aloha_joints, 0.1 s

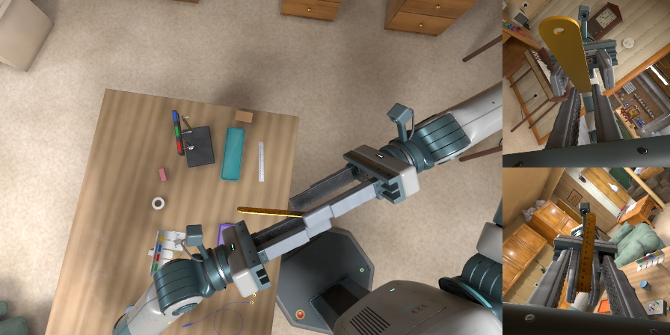R joints 114 47 -86 129 118 -8 -124, 453 56 562, 10 99 -3, 51 -7 -85, 46. L joints 73 47 -37 124 -44 44 35, 425 42 546, -15 -99 -1, -51 7 86, 17. Torso joints 677. Camera 498 134 1036, 13 -9 -99, -55 -84 0
[1.282, 0.817, -0.651, 2.171, -0.775, 0.771, 0.619, 0.13, 1.982, 0.815, -1.497, 2.250, 2.063, -0.135, -2.156, 0.36, 0.677]

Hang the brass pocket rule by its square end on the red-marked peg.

[1.282, 0.817, -0.651, 2.171, -0.775, 0.771, 0.620, 0.00, 1.968, 0.824, -1.478, 2.251, 2.069, -0.150, -2.163, 0.36, 0.677]
